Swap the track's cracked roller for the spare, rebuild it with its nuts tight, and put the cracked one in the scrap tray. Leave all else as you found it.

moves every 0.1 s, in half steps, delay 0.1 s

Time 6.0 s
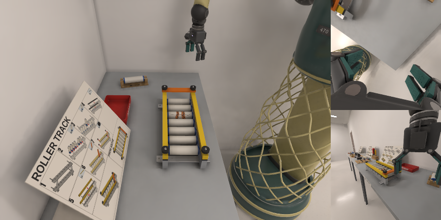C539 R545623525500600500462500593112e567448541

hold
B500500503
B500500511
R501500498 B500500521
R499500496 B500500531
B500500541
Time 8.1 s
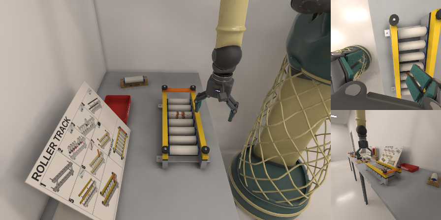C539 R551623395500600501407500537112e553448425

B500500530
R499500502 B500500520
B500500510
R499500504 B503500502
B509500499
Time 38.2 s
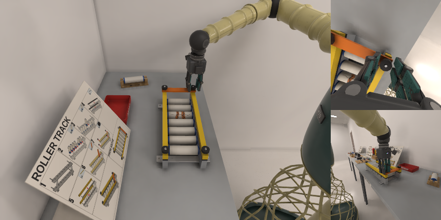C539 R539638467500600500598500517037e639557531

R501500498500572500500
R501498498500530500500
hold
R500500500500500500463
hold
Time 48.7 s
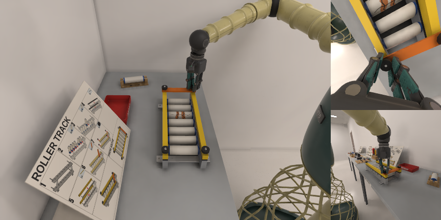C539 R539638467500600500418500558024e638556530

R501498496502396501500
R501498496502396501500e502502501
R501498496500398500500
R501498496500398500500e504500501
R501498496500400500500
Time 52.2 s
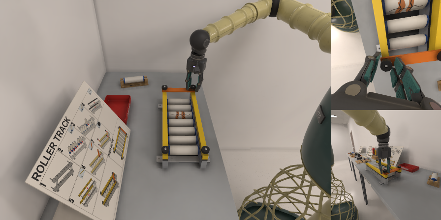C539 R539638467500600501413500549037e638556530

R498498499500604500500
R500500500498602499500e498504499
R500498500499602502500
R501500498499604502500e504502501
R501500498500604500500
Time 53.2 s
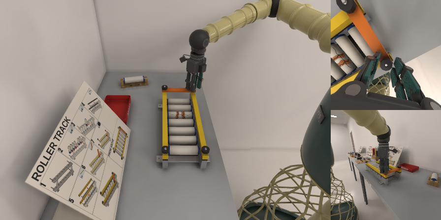C539 R539638467501600500572500569037e638556530

R501498498500602500500
R501500498500604500500e500500500
R500500500500604500500
R500500500500590500500e500504500
R500498500500552500500
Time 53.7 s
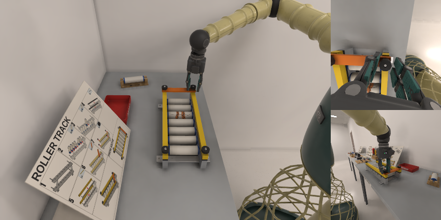C539 R539638467500600500596500470037e639556531

hold
hold
R501500498500500500463
hold
hold
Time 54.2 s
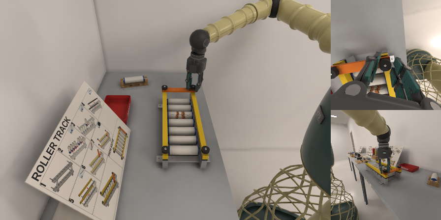C539 R539638467500600500590500456028e639557531

hold
hold
hold
R501498496500456500500
R501498496500414500500e500498500
R501498496500398500500
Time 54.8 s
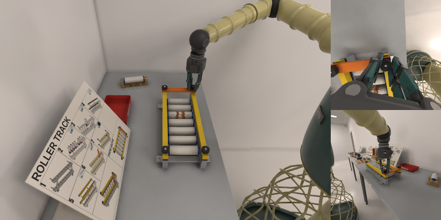C539 R539638467500600500595500468024e639556531

R501498496500398500500e500502500
R503498497501398498500
R503498497501396498500e496500499
R503498497502396501500
R503498497502396501500e500502500
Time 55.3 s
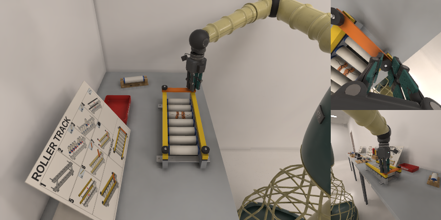C539 R539638467500600499581500558024e639556531

R503498497502398499500
R501498496502398499500e494498498
R501498496502396499500
R503498497502396499500e496502499
R503498497502398499500
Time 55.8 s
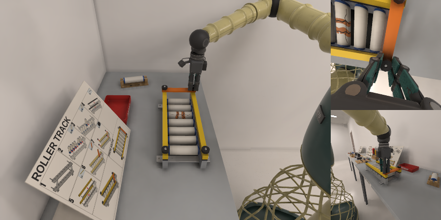C539 R539638467500600500499501600024e638556530

R503498497502398499500e496500499
R503498497502396501500
R503498497502398501500e502502501
R503498497502398501500
R501498496502398501500
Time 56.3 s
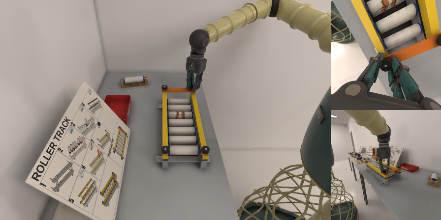C539 R539638467500600500418501557024e639556531

R501498496504396501500e498500499
R501498496502396501500
R502498499502398501500e504500501
R502498499502398501500
R501498498502398501500e502502501
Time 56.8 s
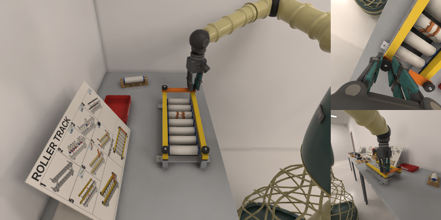C539 R539638467500600500406500465024e638556530

R501498496502398501500
R501498496500398500500e502500501
R501498498500398500500
R501498498500398500500e502502501
R501498498502404501500
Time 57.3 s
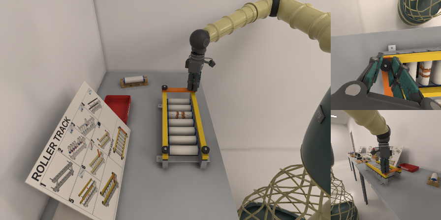C539 R539638467500600500474500403024e639555530

R501494498500440500500
R501488498
R501490498500498500500
hold
hold
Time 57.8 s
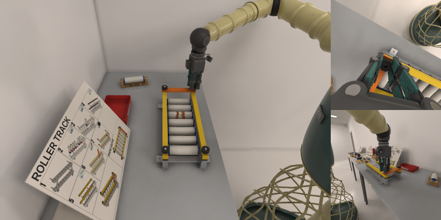C539 R539636467499600499520500402024e639555531

R501476498
R501452498500504500500e506488500
R502446507500526500500e514490502
R503456518500552500500e520492504
R505474535500570500500
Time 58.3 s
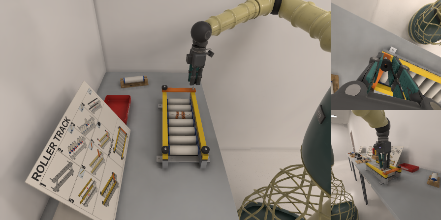C539 R539628467499600500512500401024e641553531

R506488545500580500500
R509500550498584499500
R508506552500584500500e532510505
R509514550500584500500e528514504
R509518548500584500500e526512503
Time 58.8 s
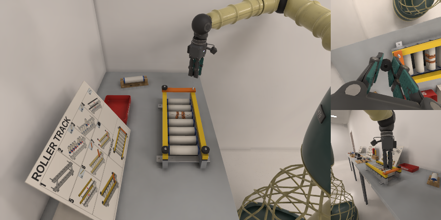C539 R540625478499600499448499415024e649552532

R508524546500586500500e520508502
R507532541500584500500e518512503
R505536535500584500500e512512501
R504542530502586501500e508516502
R504546524502586501500
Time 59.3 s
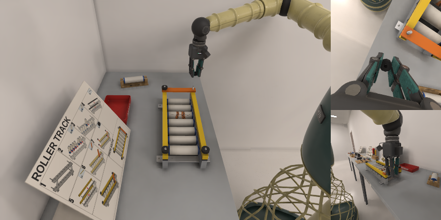C539 R542633492500600500401500486024e654555533

R505548520500584500500
R504552514500584500500
R501550511499586502500e500518500
R500550506499584502500e496520501
R501550504500582500500e494518500
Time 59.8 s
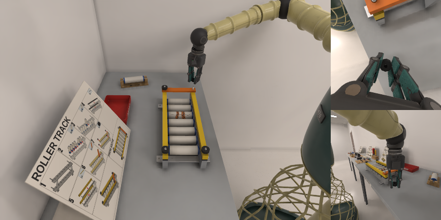C539 R543647497500600500422500562024e654559533

R499548502502564501500
R501550498502540501500
R501540498500520500500
R502536499
R500520500
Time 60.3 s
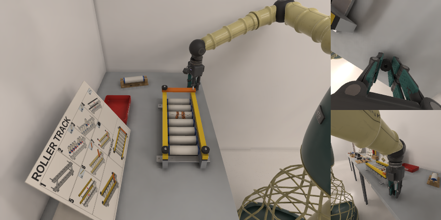C539 R543660498501600501462500592024e651563533

hold
hold
R501502498500500500518
hold
hold
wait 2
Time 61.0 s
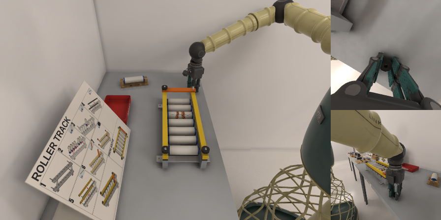C539 R543663498501600500462500593024e651564533

hold
R501502498
hold
hold
hold
R501478498500502500500
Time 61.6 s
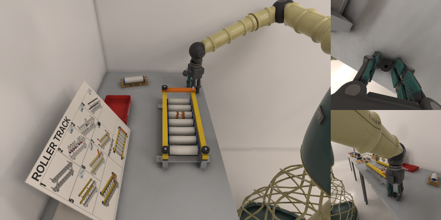C539 R543663498501600500462500593042e651564533

R499452498500508500500
R491426493502530501500e512486501
R485414487500556500500
R472416475500570500500
R455420467500576500500
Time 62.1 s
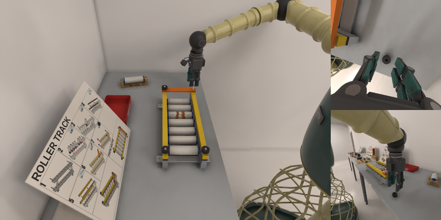C539 R541647496500600500491500600042e653561533

R445434458498578499500e446478493
R437446451498578499500e430482489
R432462446500576500500e418478483
R427472442500576500500e416484480
R424480439500578500500e410482474
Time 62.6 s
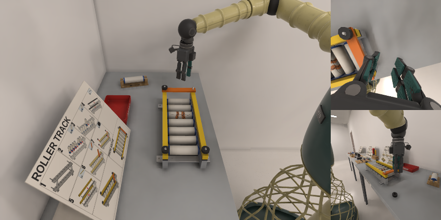C539 R525632483501600500560500580042e637554530

R422486438500578500500e412486473
R427492442499576502500e415490470
R435498450499574502500e425492471
R453510462499566502500e448502479
R468518474499554502500
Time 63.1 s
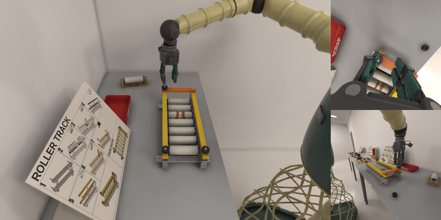C539 R506630468501600500598499521042e614550522

R485514487499530502500
hold
hold
R500498500500500500500
hold
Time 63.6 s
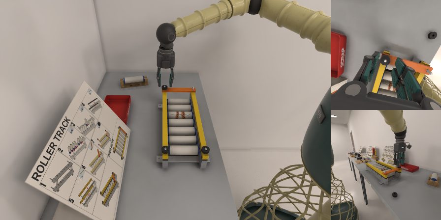C539 R503632466500600499600500502042e609551520

R500508500
R500522500
R500530500
R500530500
R500520500
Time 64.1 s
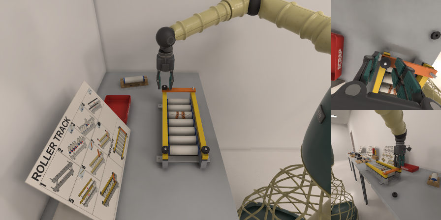C539 R503637466501600499600499502042e608552520

R501508498
R499500496
R499498498500500500460
R499498498500500500460
R501500498500500500460e500506500
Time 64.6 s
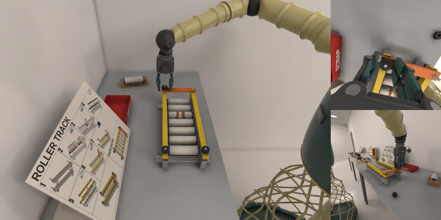C539 R503639466501600499600500502042e607553520

R501500498500500500469e500508500
hold
hold
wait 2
R502500499500458500500
R502500499500416500500e503506503
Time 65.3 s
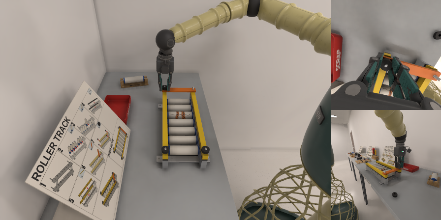C539 R503639466500600499600500502025e607553520

R501500498500400500500
R501500498500398500500e498504499
R501500498502398501500e500506500
R501500498502400501500
R501500498502400499500e498504499
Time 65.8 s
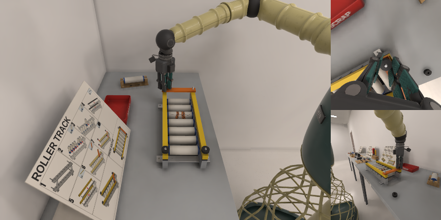C539 R503638466500600500562500578025e608554520

R501500498502400499500
R501500498502400499500e498504499
R501500498502400499500
R501500498502398501500e498504499
R501500498502400501500
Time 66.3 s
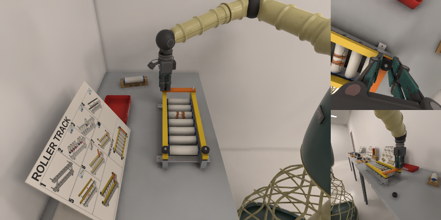C539 R503638466500600500473500596025e608555520

R501500498502400501500e498506499
R501500498502400501500
R501500498502400501500e500504500
R501500498502400501500e500504500
R501500498502400501500e500506500
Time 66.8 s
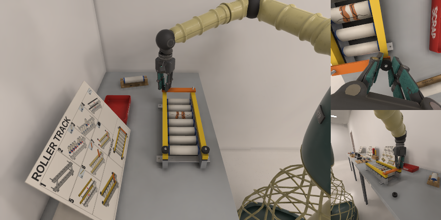C539 R503638466500600500406500534025e608556520

R501500498502400501500
R501500498500400500500e505506504
R501500498500400500500
R501500498500400500500e500502500
R501500498500400500500e502504501
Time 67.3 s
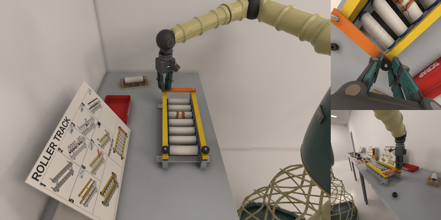C539 R503638466500600500413500451025e608556520

R502500499502400501500e505508504
R502500499502400501500
R502500499501400498500e500502500
R501500498501408498500
R502500499501442498500
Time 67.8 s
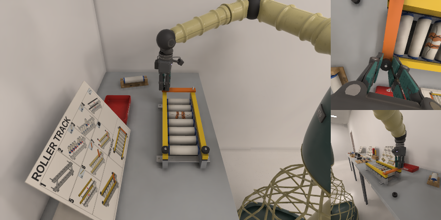C539 R502638466499600499498499400025e608557520

hold
hold
hold
R502500499500500500512
hold
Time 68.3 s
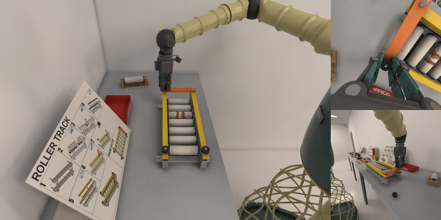C539 R502638466499600499524499403025e608557520

hold
hold
R498498499502524501500e498504499
R499498498500564500500
R501500498500590500500e500498500
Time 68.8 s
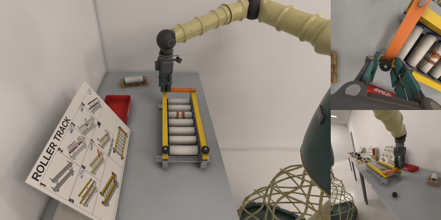C539 R503638466499600500517500402037e609557521

R500500500500596500500e500500500
R500500500500598500500e500500500
R501498498500598500500
R501498498500600500500e500498500
R501498498499602502500
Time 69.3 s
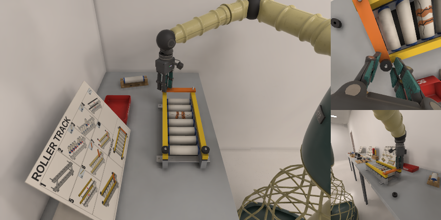C539 R503639466500600500434500425037e608556520

R500502500500602500500e500500500
R498500499498604499500
R501500498498604499500e500500500
R501498498500602500500
R501500498500602500500e498500499
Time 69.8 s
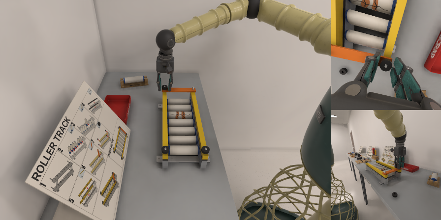C539 R503638466500600500401500513037e608556520

R498498499500604500500
R500500500500604500500e500500500
R501500498500604500500
R501500498500602500500e500500500
R498498499500602500500
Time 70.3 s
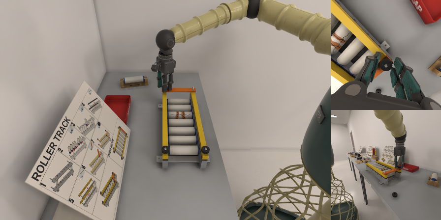C539 R503639466501600500455500589037e607555520

R501500498500602500500e500500500
R501498498499604502500
R501498498499604502500e502498501
R500498500500604500500
R500500500498602499500e500500500
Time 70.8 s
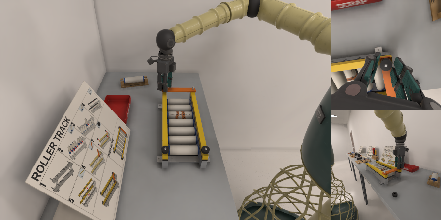C539 R503638466500600500549500587037e608554520

R499498498500602500500
R502500499500604500500e500500500
R501498498500604500500
R500500500498604499500e500500500
R498498499499602502500
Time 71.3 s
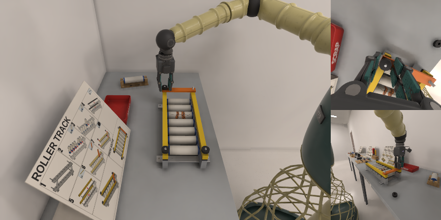C539 R503638466500600500598500517037e607553520

R501502498499590502500e500500500
R501498498500552500500
hold
hold
R501500498500500500463
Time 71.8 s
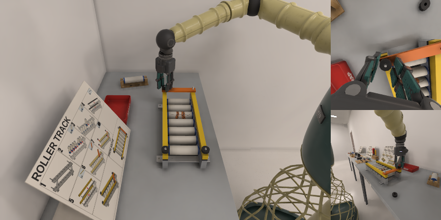C539 R503638466500600499585500448037e607553520

hold
hold
hold
hold
hold
R501500498500456500500e500502500
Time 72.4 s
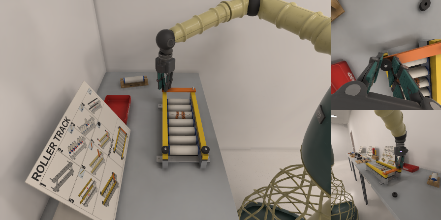C539 R503638466500600500585500448025e607553520

R501500498500412500500e500504500
R501500498500396500500e500504500
R501500498500396500500e498504499
R501500498502396501500e498506499
R501500498502396501500e498506499
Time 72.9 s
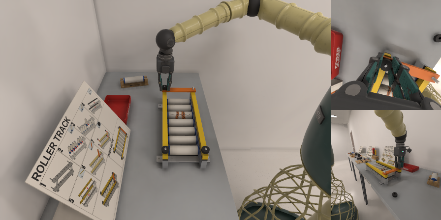C539 R503638466500600499599500517024e608553520

R501500498502396499500e498504499
R501500498502396499500e498502499
R501500498502398499500e498502499
R501500498502398499500e498502499
R501500498502396499500e498502499
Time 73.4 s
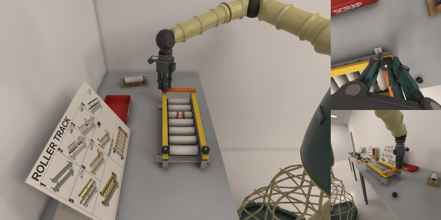C539 R503638466500600500549500587024e608555520

R501500498502396499500
R501500498502396501500e498504499
R501500498502396501500
R501500498502396501500e498504499
R501500498502398501500e500504500
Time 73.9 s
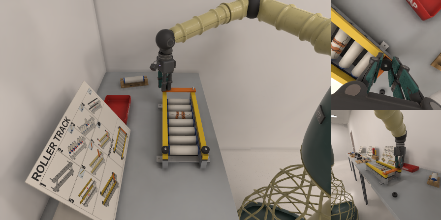C539 R503638466501600499446501584024e608555520

R501500498502396501500e500502500
R501500498502396501500e500502500
R501500498502396501500e505506504
R501500498501396502500
R501500498501396502500e502500501
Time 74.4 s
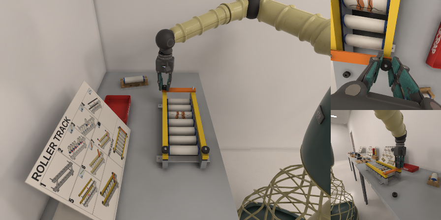C539 R503638466501600500400501503024e608556520

R501500498501396502500e502504501
R501500498501398502500e507508504
R501500498502400501500
R501500498500402500500e502502501
R501500498500402500500
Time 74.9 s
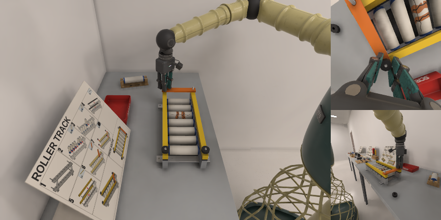C539 R503638466500600500441500419024e608556520

R502500499500400500500e505508504
R502500499502402501500
R501500498502432501500
R501500498500472500500
hold
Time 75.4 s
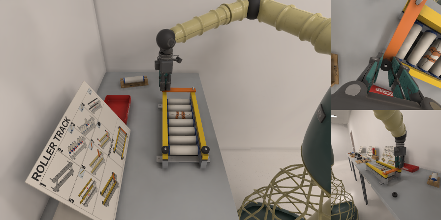C539 R503638466499600499521499402024e608557520

hold
R501500498500500500512
Re500506500
hold
hold
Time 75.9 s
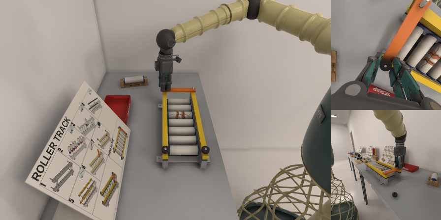C539 R503638466500600499525499403037e608557520

R500496500500514500500
R501498498500550500500e500498500
R501500498500584500500e500500500
R500500500500596500500e500500500
R500498500500598500500
